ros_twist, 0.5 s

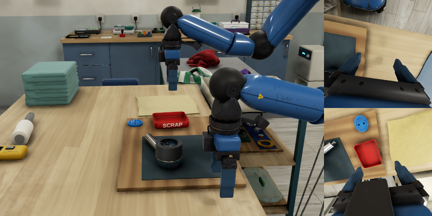R 603 -216 151, 0 0 -100, 0 -100 0, 94. L 523 266 56, 0 0 -100, 0 100 0, 94. Base. Camera 685 927 473, -4 -94 -34, -100 4 -1

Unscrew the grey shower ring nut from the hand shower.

right_twist: {linear: {x: 0.000, y: 0.000, z: 0.000}, angular: {x: 0.00, y: 0.00, z: 0.00}}
right_gripper: {position: 0.094}
left_twist: {linear: {x: 0.000, y: 0.000, z: 0.000}, angular: {x: 0.00, y: 0.00, z: 0.00}}
left_gripper: {position: 0.094}
cmd_vel: {linear: {x: 0.026, y: 0.031}, angular: {z: 0.056}}
